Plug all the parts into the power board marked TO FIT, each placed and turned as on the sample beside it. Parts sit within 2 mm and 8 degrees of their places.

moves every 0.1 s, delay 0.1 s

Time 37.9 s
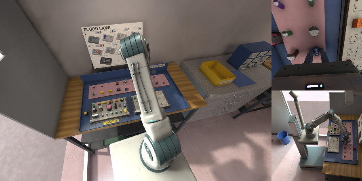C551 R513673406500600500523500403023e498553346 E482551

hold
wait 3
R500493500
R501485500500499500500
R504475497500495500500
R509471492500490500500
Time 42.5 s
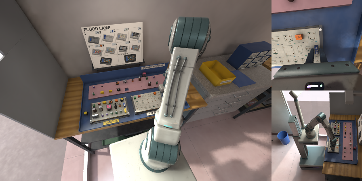C551 R554666374500600500597500523018e537534330 E482551

R494491531500523500500
R490497547500535500500
R488500557500543500500
R487500562500547500500
R487501564500549499500
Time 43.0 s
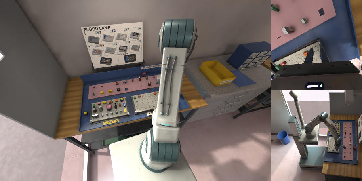C551 R550662391500600500597500478024e529538337 E482551

R487501565500549499500
R486501565500549500500
R488503559501545500500
R490509550501538500500
R493513535501527500500
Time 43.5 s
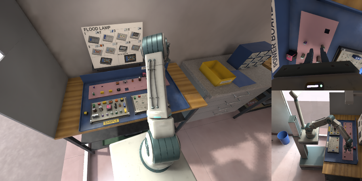C551 R543662423500600499548499412024e517557354 E482551

R496513519501515500500
R499509507501506500500
hold
hold
hold
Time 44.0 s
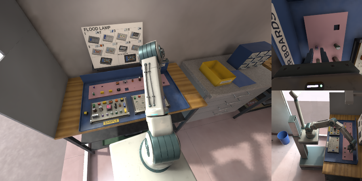C551 R541667433500600500523500403024e516567360 E482551

hold
R501503500
R501507500
R501511500
R500512500
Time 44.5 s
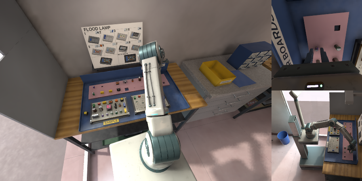C551 R541669433500600500523500403024e516568361 E482551

R500511500
R500507500
R500503500
hold
R500500500500500500476
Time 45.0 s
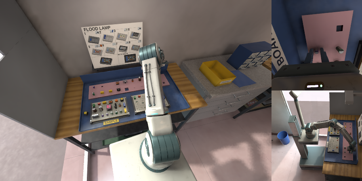C551 R541673433500600500523500403024e516570362 E482551

R500500500
hold
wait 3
R500492500
R499484499500499500500
R498475495500495500500
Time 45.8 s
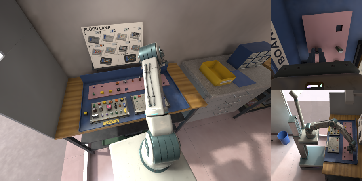C551 R541671433500600500523500403012e516570361 E482551

R497471489500488500500
R494473478500475500500e496469481
R490480466500463500500
R487490458499454500500
R487496455499450500500
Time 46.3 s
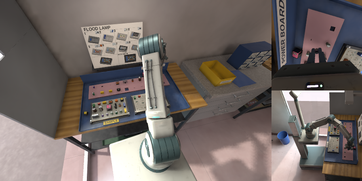C551 R538659422500600501560501420012e515556353 E482551

R487500454499449500500
R487500454500449500500
R486500454500448500500
R486500454499448500500
R486500455499449500500
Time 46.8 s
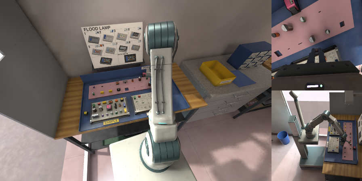C551 R531659399500600501600500499012e520540339 E482551

R487499455499449501500
R487499454500449501500
R486499454500449501500
R486500454500448500500
R487500455499448500500
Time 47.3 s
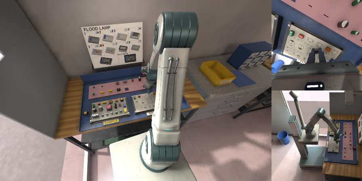C551 R524659375500600501562500578012e525530326 E482551

R488502455499449500500
R488505457500452500500
R489512464500460501500
R491517474500471501500
R495519486499484500500
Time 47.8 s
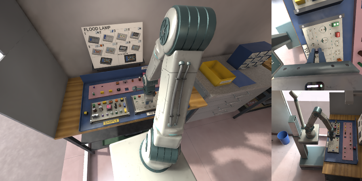C551 R519662355500600500486500599012e528525317 E482551

R497515495500493500500
R499508499
R500503500
hold
hold
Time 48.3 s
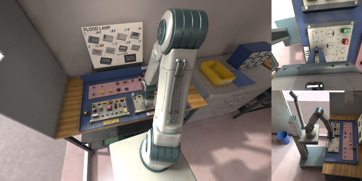C551 R517667352500600500476500597012e527527321 E482551

hold
R499501500500501500500
R499504500
R500507500
R500509500
R500510500
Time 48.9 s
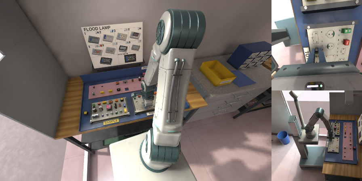C551 R517669352500600500477500597012e527528323 E482551

R500509500
R500507500
R500503500
R500500500
R500499500
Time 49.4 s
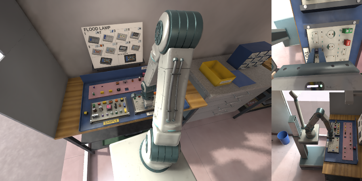C551 R517670352500600501477499597012e526529324 E482551

hold
hold
R500499500500500500510
R500499500500500500506
hold
hold
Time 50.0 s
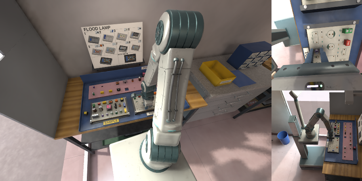C551 R517669352500600500477500597018e527528324 E482551

R500496500
R500490500
R499483501
R497479502
R487482506500500500507
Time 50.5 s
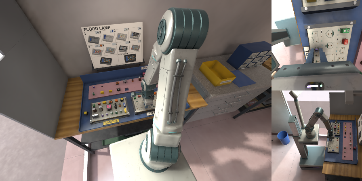C551 R517666352500600500477500597018e527526320 E482551

R473489513
R457496521
R446500525
R440500528
R438500529
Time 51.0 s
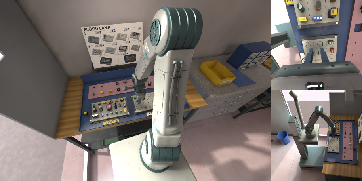C551 R501661360500600500477500597025e521526320 E482551

R437500529500500500500
R438501529
R438501529
R439501529
R438500529
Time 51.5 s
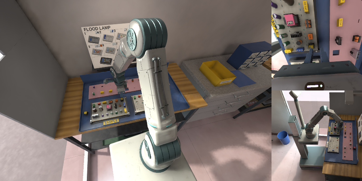C551 R469661374500600500477500597025e506535331 E482551

R438500529
R438500529
R438501529
R438501529
R439501529
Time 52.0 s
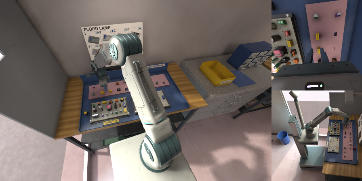C551 R437661389500600500477500597025e489551340 E482551

R443505527
R451511523
R466515517
R482514510
R494509504
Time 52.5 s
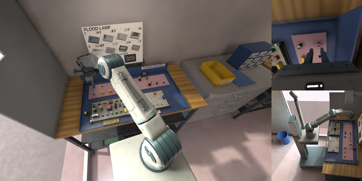C551 R411664401500600499477501597025e472575346 E482551

R498504501
hold
hold
hold
R500503500500499500500
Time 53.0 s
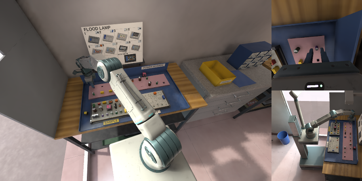C551 R409667402500600500477500597025e470578347 E482551

R500507501
R500511500
R500511500
R500510500
R500507500
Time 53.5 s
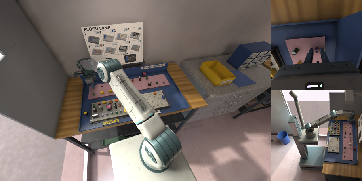C551 R409671402500600500476500597025e470580347 E482551

hold
hold
R500500500500500500476
hold
hold
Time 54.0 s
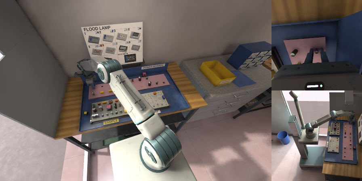C551 R409673402500600500476500597012e470581348 E482551

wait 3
R500493500
R501485500
R505476498500502500500
R513472495500505500500
R528473489500511500500
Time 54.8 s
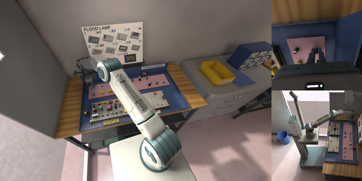C551 R410667402500600500477500597012e471578347 E482551

R543478482500516500500
R555487478500521499500
R559495475499523499500
R562500474499524499500
R562500473499524500500
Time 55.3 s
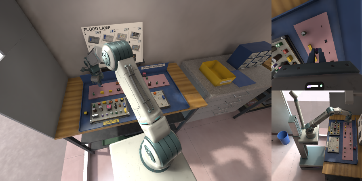C551 R431659393500600501506499600012e484554340 E482551

R562499473500524500500
R562500473500524500500
R562500474499524499500e521474478
R562500474499524499500
R561499474499524499500
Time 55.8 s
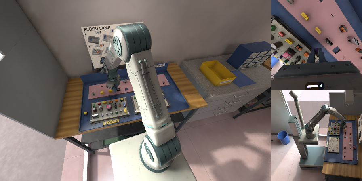C551 R463659380499600500547500588012e498537329 E482551

R562499474500524499500
R562499474500524500500
R562500473500524500500
R562500474499524500500
R561500474499524499500
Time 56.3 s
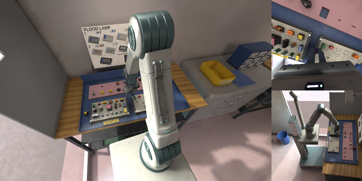C551 R495659366499600501580500560012e510528319 E482551

R557500475500523499500
R551500477500520499500
R538503483500515500500
R524507490499509500500
R511513496500504499500
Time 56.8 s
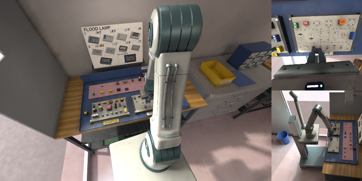C551 R522659355500600500596500527012e520523313 E482551

R504517499
R501518500500500500500
R501514500
R501508500
hold
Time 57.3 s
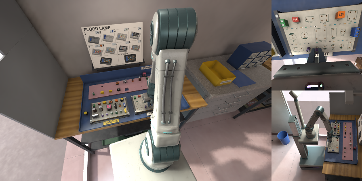C551 R525667353500600500597500524012e522527321 E482551

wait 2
R500500500
R500501500
R500504501
R500507501
R500509500
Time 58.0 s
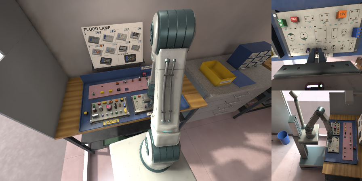C551 R525668354500600500597500524012e522528322 E482551

R501509500
R500508500
R500506500
R500503500
R500499500
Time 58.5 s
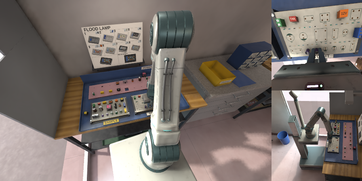C551 R525670354500600500597500524012e522529325 E482551

R500498500
hold
hold
R500500500
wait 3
R500500500500500500510
R500500500500500500506
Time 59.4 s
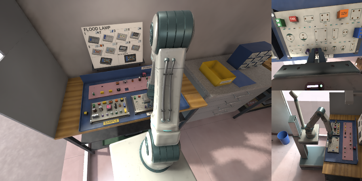C551 R525670354500600500597500524012e522529324 E482551

hold
hold
hold
hold
hold
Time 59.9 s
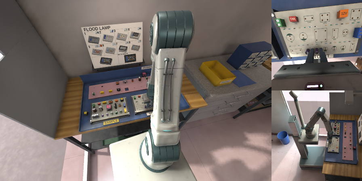C551 R525670354500600500597500524018e522529324 E482551

hold
R500497500
R500491500
R500484500
R498480501
R491481504500500500519
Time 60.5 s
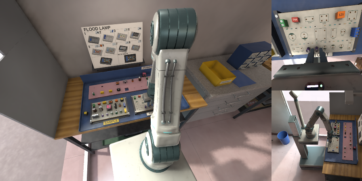C551 R525665354500600500597500524018e522527321 E482551

R477487511
R463494518
R450499524
R444500527
R440500528
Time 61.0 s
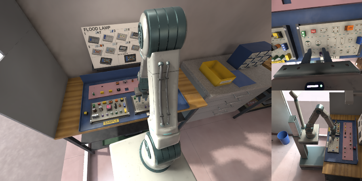C551 R508661362500600500597500524037e514526317 E482551

R440500528
R440501528
R440501528
R440500529
R440500529
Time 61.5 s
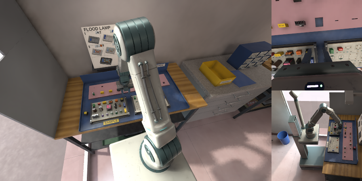C551 R478661376500600500597500524037e499533324 E482551

R441501528
R445504526
R453510522
R465514517
R480514509
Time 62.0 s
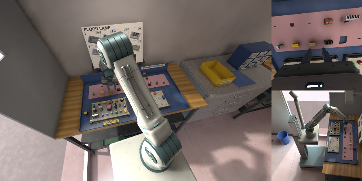C551 R450663389500600500597500523037e484545331 E482551

R493510504
R499505501
hold
hold
hold
hold
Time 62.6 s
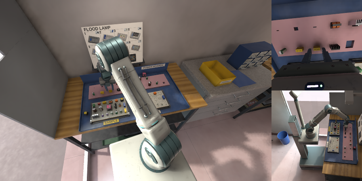C551 R447667390500600500597500523037e480550334 E482551

R500503500500501500500
R500507500
R501512500
R501513500
R501511499
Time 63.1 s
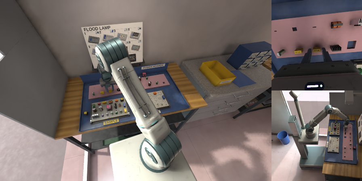C551 R447670390500600500597500523037e479552335 E482551

R500508499
hold
hold
hold
R500500500500500500464
hold
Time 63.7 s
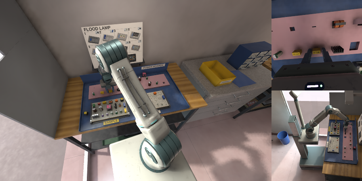C551 R447673390500600500597500523037e478553336 E482551

hold
hold
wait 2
R500493500
R501486500
R505478500
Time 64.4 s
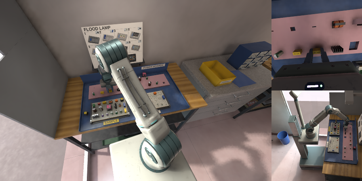C551 R447671390500600500597500523025e479553336 E482551

R512474498
R526475495
R542480492
R555489490
R561496489
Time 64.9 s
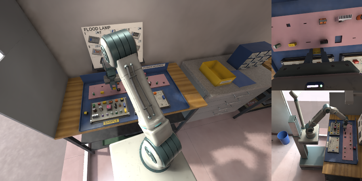C551 R460660388499600500597500523025e486543331 E482551

R564500488
R564500487
R564499487
R563499488
R561500488
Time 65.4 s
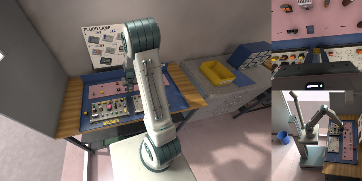C551 R492660382499600500597500523025e503534328 E482551

R557501489
R544502491
R530505494
R515511497
R506516499
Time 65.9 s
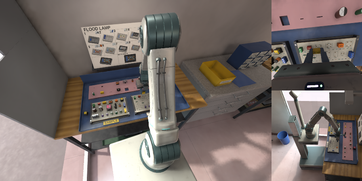C551 R515661378500600500597500523025e516531327 E482551

R502516500
R501512500
R500507500
hold
hold
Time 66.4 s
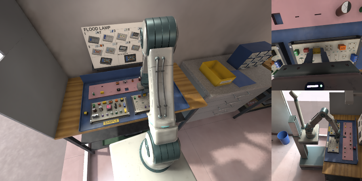C551 R516668377500600500597500523025e516534332 E482551

hold
R501500500500499500500
R501501500
R501504500
R501506501
R501508501
